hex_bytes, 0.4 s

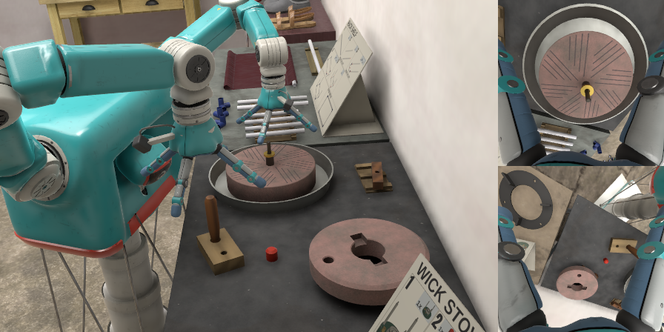R -115 471 816, 0 100 0, 32 0 95, 126, tips 0 -99 105, 104 0 100, 0 104 100, -104 0 100. L 21 626 1348, -1 100 -1, -39 -1 -92, 126, tips 0 105 99, 104 0 100, 0 -102 102, -104 0 100. Base. Camera 785, -4 47 88, 100 8 0

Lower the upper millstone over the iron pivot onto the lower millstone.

7F180080680080780000080080080080080080080080080080080080080D7FF805800800800000800800800800800800800800800800800800954819760
